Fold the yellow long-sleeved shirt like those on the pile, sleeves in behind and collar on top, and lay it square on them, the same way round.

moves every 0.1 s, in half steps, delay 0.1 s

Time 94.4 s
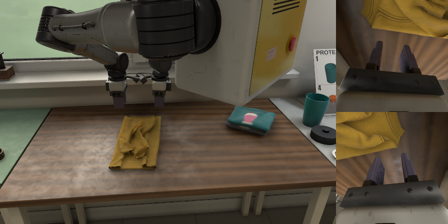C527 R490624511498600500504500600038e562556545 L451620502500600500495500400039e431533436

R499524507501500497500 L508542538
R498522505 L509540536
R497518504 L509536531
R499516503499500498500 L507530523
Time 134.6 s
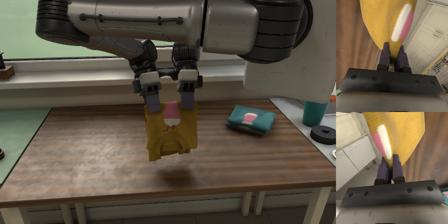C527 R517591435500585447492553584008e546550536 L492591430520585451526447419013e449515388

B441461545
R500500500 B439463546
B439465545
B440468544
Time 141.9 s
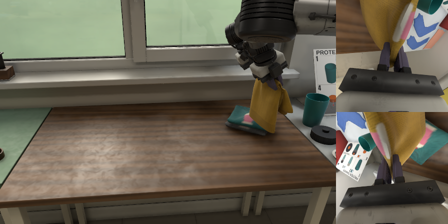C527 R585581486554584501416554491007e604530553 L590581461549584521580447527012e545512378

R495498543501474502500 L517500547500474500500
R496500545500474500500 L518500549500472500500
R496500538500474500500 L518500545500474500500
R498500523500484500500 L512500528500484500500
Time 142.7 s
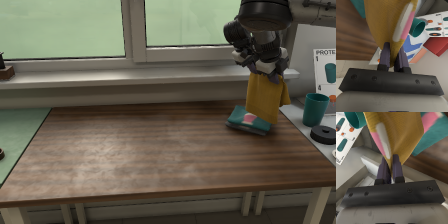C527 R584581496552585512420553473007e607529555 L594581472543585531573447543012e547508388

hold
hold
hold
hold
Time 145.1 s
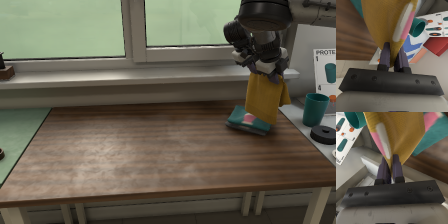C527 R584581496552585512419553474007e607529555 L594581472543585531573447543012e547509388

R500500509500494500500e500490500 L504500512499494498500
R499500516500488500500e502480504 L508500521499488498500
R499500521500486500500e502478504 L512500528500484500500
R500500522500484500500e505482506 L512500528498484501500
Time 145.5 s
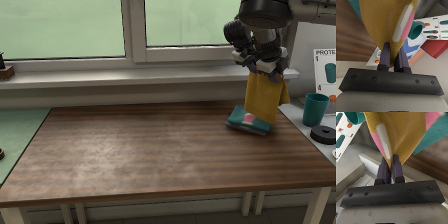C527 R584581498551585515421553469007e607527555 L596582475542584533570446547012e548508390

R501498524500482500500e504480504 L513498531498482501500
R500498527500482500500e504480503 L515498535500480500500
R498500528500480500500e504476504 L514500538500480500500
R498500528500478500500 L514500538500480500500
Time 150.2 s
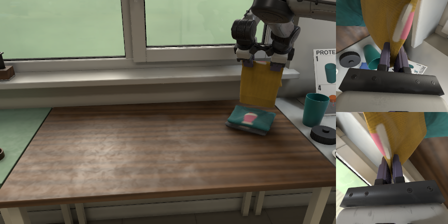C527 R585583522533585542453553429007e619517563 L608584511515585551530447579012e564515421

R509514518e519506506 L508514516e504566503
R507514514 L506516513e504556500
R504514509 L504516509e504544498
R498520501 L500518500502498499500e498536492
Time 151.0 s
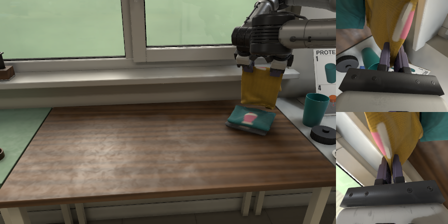C527 R585591524534584543453554430007e617520562 L608591512515584552530446579012e563534417

R485510474504500498500 L487510473503498496500
R486508471504500498500 L486508471503498496500
R485506470 L485508470504500498500
R485506470504500498500 L485508470504500498500
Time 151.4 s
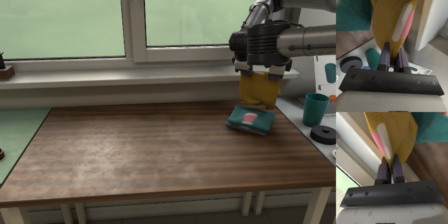C527 R583593518535582545455557431007e609522557 L606593506516582554529443577012e559537411

R484506472504500498500 L486506471503500496500
R487508473504500498500 L487508473503500496500
R487510475504500498500 L485510474504500498500
R487512475504500498500 L487512475504498498500e487508470
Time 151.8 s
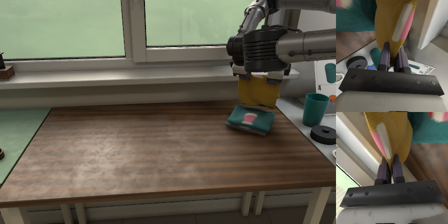C527 R580594512536581547455559433007e603524552 L603595500518581556528441576012e555539404

R486514476504498498500 L488514477504498498500e488506472
R487514479504500498500 L489514479504500498500
R490516480503500496500 L489516479503500496500
R490514480 L490514480503500496500
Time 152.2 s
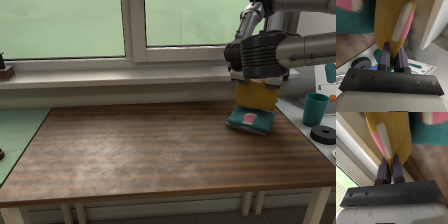C527 R577597507537579549456561435007e597526547 L600598495518579558528439574012e553541398

R491514482502500499500 L489514483504498498500
R492514484504500498500 L492514484504498498500
R493514486 L493514486504500498500
R493512486502498499500 L494512487504500498500
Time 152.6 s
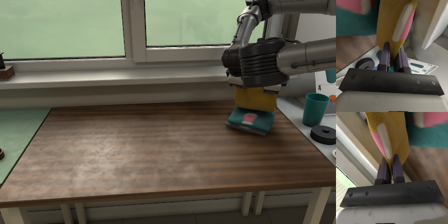C527 R575601503538577551457563436007e593529543 L598601491519578560527437573012e552544393

R493510490502500499500 L493510490
R495506494502500499500 L496506493
R499502498
hold
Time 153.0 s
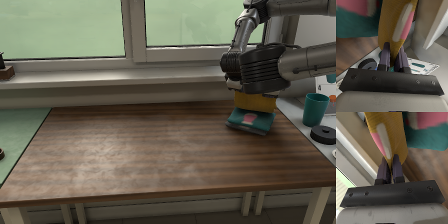C527 R574602501538577552457564437007e591530542 L597603489519577561527436572012e552545391

hold
hold
R499500498
R497504495 L498504496501500497500
R496508491502500499500 L496510491
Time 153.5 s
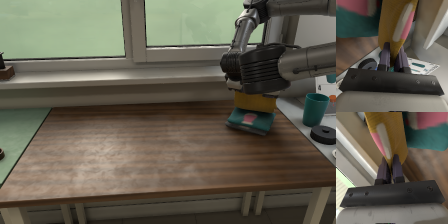C527 R574602501538577552457564437007e591530541 L597603490519577561527436572012e552545391

R494512487 L494514487504498498500
R493514486504500498500 L493514486
R491516487 L493514486504500498500
R490516485504500498500 L492516484
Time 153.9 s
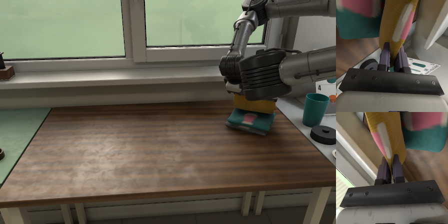C527 R573605499539575553458566438007e589533538 L596605487520575563526434571012e552548387

R492518484 L490518485503500496500
R492520484504498498500 L492520484503498496500
R492522484504498498500 L492522484504498498500e498510479
R492522484504500498500 L492522484505500497500e500512478
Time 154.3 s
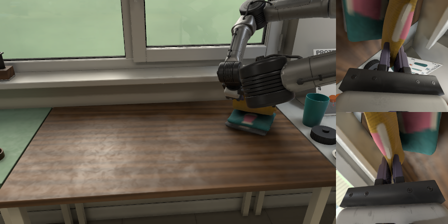C527 R571609496539574555458567439007e586535534 L594609484521574564525433570012e552550384

R490522485505500497500 L490522485505500497500
R490524485505500497500 L492524484505500497500
R493524486505500497500 L493524486507500496500
R494522487505500497500 L494524487507500496500
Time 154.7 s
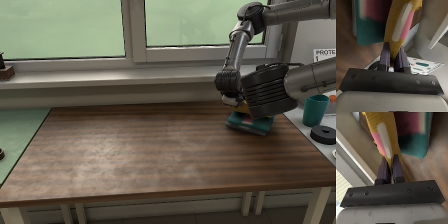C527 R569614493541571557460570442007e583539528 L593614481522571566524430567012e552553379

R495522489505500497500 L494524487504498496500
R495522489505500497500 L495522489505498497500
R496522493 L496520491505500497500
R496520493504498498500e489506479 L497520495
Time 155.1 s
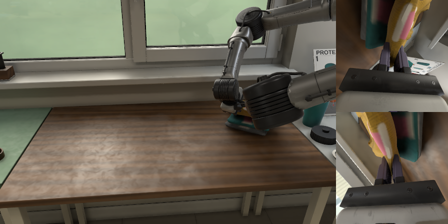C527 R568619490543568560461574445007e581544522 L591619478524568570522426564012e554558374

R496516497504498498500e491506482 L498516496504500498500
R496512496504500498500 L498514496504500498500
R499508498
hold
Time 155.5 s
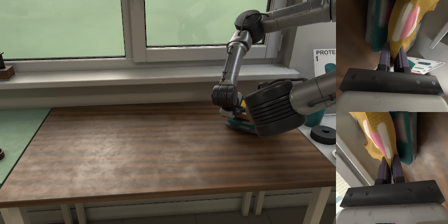C527 R568622489543566562462575446007e580545520 L591622477525566571522425562012e554560373

hold
hold
hold
L500500500
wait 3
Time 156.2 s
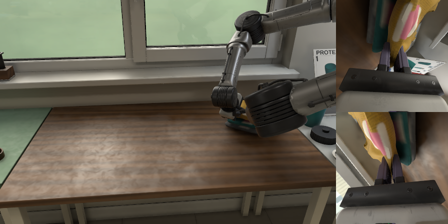C527 R568622489543566562462575446007e580545519 L591623477525566571522425562012e554560373

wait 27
R500500500500500500540 L500500500500500500540
R500500500500500500540 L500500500500500500540
R500500500500500500540 L500500500502500499540
R500500500500500500540 L500500500502498499540
R500502500500500500539 L500500500499498498540
L500500500499500498537
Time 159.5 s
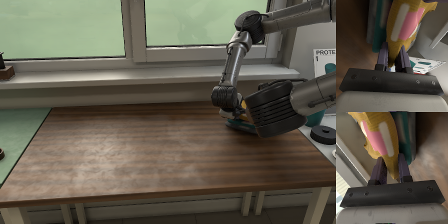C527 R568622489543566562462575446030e580545519 L591623477525566571522425562023e554560373

R500500500
hold
hold
hold
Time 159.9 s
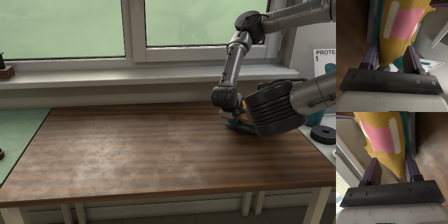C527 R568623489543566562462575446059e580546519 L591623477525566571521425562056e554560373

hold
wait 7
R499498498 L499498498
R496494491 L496494493
R493490486 L491490487
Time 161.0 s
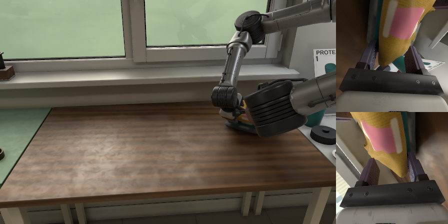C527 R568622489543566562462575447060e580546519 L591622477525566571521425562060e554560373

R491488482e488488486 L489488483498500501500
R490486480498500501500e485480483 L488486481
R490484480e484478481 L488484481
R490482480e487480484 L490482480498500501500
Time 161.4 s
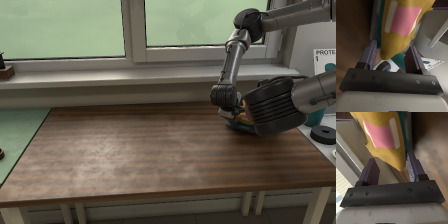C527 R566619484543566561462575446060e577542516 L588619472525566571521425563060e552556369

R488480481498500501500e489484487 L492480479
R487478482496500502500 L493478481496500502500e488476486
R487476484493500504500 L495478480493500504500e488472490
R487474484491500504500 L495476480492500506500e487466493
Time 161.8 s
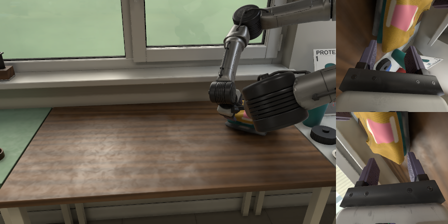C527 R563615480542569559460573444060e575539514 L587615468524569568523428565060e550551366

R487476487491500504500 L497476481491500504500e488468495
R488476486491500504500 L498476483491500504500
R487474488491500504500 L499476485491500504500
R489476492491500504500 L497476486491500504500
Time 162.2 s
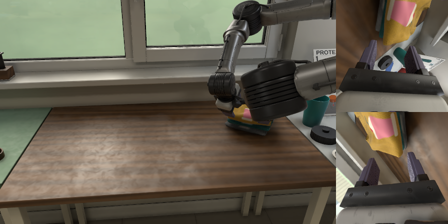C527 R560609477539574555458567439060e575535515 L586610464521574564525433570060e547545365

R490478494491500504500 L498476487491500504500
R490480494493500504500 L499478489493500504500
R491480496495500503500 L500480491493500504500
R494484496495500503500 L499486494
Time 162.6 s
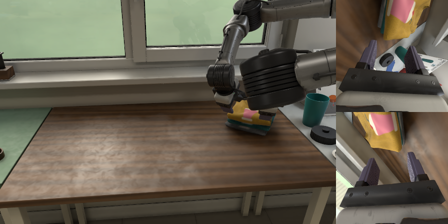C527 R558605476537578551457563436060e575533517 L586605462519578560527437573060e546541365

hold
L500498500
hold
hold
hold
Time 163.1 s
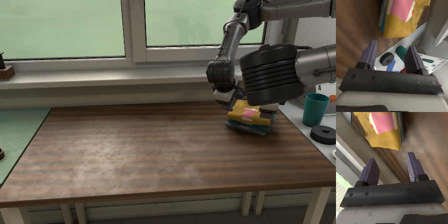C527 R558604476537579549456561434060e575531518 L586604462518579559527438574060e546539365

R501504497498500501500 L499504498496500502500
R501506493495500503500 L496506496493502504500
R500508491491500504500 L493508495491502504500
R498508492491500504500 L493510495491500504500
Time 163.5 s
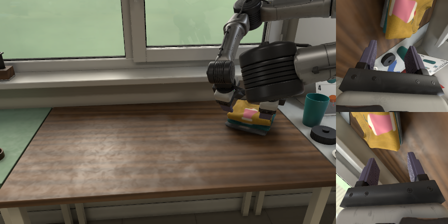C527 R558605475536581547455559433060e576532518 L585605461517581556529441576060e546538366

R498510492491498504500 L496510496491500504500
R500512491489498505500 L496510496489502505500e498484519
R500512491488500508500 L493512495489502505500e497478521
R500512491488500508500 L493514495487500506500e499486521
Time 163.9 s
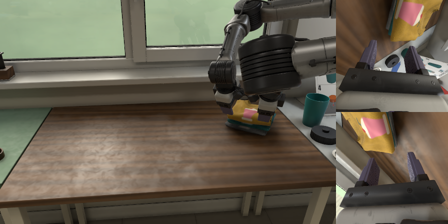C527 R558607473532585542454552428060e577533520 L584607460515585550531448579060e545535368

R501514493487498506500 L493514495487500506500e501488524
R501516493487498506500 L493514495487502506500e501486524
R500516491487498506500 L494516496485502505500e501490524
R500516491487500509500 L496516496485500505500e503496523
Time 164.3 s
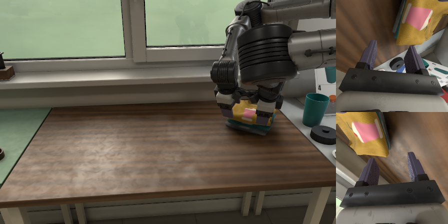C527 R558610471527590533452542423060e579535523 L582611459511591541534458584060e545532374

R499516494487500509500 L496516496486500507500e503490528
R500518496486498507500 L496516496486502507500e504488530
R500518496484498508500 L496518496486502507500
R500518496485500510500 L496518497486502507500
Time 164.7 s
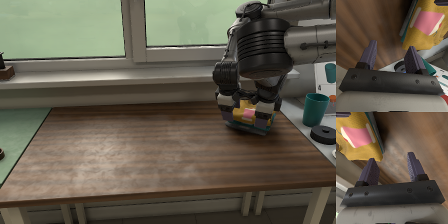C527 R558614470521595523450531419060e581537526 L581614458507595531536469588060e546530380

R501520497487500509500 L499520498484500508500
R501522497486498507500 L499522498484500508500
R499524498486498507500 L499524498486500507500
R499524498484500508500 L499524498486500507500
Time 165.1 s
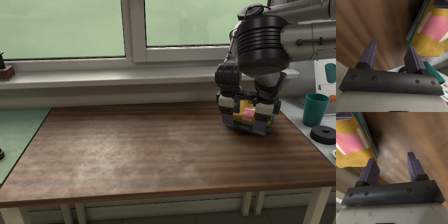C527 R558619469515598513450519416060e584541530 L581619457502598520538481590060e547531387

R500524500484502508500 L500524500486500507500
R501524502486500507500 L501524502486500507500
R501520502487500506500 L503522501486500507500
R502518504488500508500 L501516502487500509500
